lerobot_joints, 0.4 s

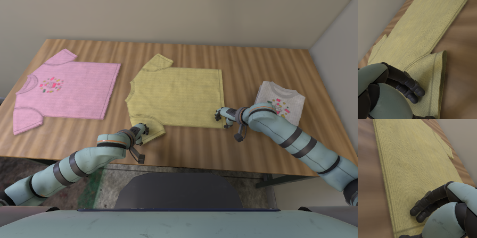R joints 14 46 -35 114 52 -63 28, 396 -179 13, 2 1 -100, 80 60 2, 30, tips 13 18 104, 18 60 105, 4 60 105. L joints 8 42 -47 128 26 -80 70, 327 140 13, 3 -1 -100, -95 29 -4, 30, tips 12 -18 104, 18 -61 105, 4 -61 105. Torso joints 299. Base. Head 0 58. Camera 93 0 609, 47 0 -88, 0 -100 0
{"right_j1.pos": 13.9, "right_j2.pos": 45.8, "right_j3.pos": -35.5, "right_j4.pos": 114.1, "right_j5.pos": 52.5, "right_j6.pos": -62.9, "right_j7.pos": 28.0, "right_grip.pos": 37, "right_thumb_x.pos": 12.7, "right_thumb_y.pos": 18.0, "right_thumb_z.pos": 104.2, "right_index_x.pos": 17.6, "right_index_y.pos": 60.3, "right_index_z.pos": 105.3, "right_middle_x.pos": 3.6, "right_middle_y.pos": 60.3, "right_middle_z.pos": 105.0, "left_j1.pos": 8.4, "left_j2.pos": 42.2, "left_j3.pos": -47.3, "left_j4.pos": 127.9, "left_j5.pos": 25.7, "left_j6.pos": -80.3, "left_j7.pos": 70.2, "left_grip.pos": 37, "left_thumb_x.pos": 12.2, "left_thumb_y.pos": -18.2, "left_thumb_z.pos": 104.2, "left_index_x.pos": 18.3, "left_index_y.pos": -61.1, "left_index_z.pos": 105.4, "left_middle_x.pos": 3.5, "left_middle_y.pos": -60.6, "left_middle_z.pos": 105.4, "t1.pos": 299.3, "forward.pos": 0.0, "left.pos": 0.0, "turn_left.pos": 0.0, "pan.pos": 0.0, "tilt.pos": 57.9}

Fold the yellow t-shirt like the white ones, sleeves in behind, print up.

{"right_j1.pos": 14.1, "right_j2.pos": 45.4, "right_j3.pos": -35.6, "right_j4.pos": 113.5, "right_j5.pos": 52.3, "right_j6.pos": -62.7, "right_j7.pos": 27.7, "right_grip.pos": 17, "right_thumb_x.pos": 13.8, "right_thumb_y.pos": 31.0, "right_thumb_z.pos": 101.2, "right_index_x.pos": 17.6, "right_index_y.pos": 51.2, "right_index_z.pos": 103.2, "right_middle_x.pos": 3.6, "right_middle_y.pos": 56.1, "right_middle_z.pos": 103.4, "left_j1.pos": 8.6, "left_j2.pos": 42.1, "left_j3.pos": -47.4, "left_j4.pos": 127.3, "left_j5.pos": 25.7, "left_j6.pos": -79.9, "left_j7.pos": 70.0, "left_grip.pos": 17, "left_thumb_x.pos": 13.4, "left_thumb_y.pos": -31.6, "left_thumb_z.pos": 101.1, "left_index_x.pos": 17.2, "left_index_y.pos": -52.1, "left_index_z.pos": 103.4, "left_middle_x.pos": 3.5, "left_middle_y.pos": -56.8, "left_middle_z.pos": 104.3, "t1.pos": 298.9, "forward.pos": 0.0, "left.pos": 0.0, "turn_left.pos": 0.0, "pan.pos": 0.0, "tilt.pos": 57.9}
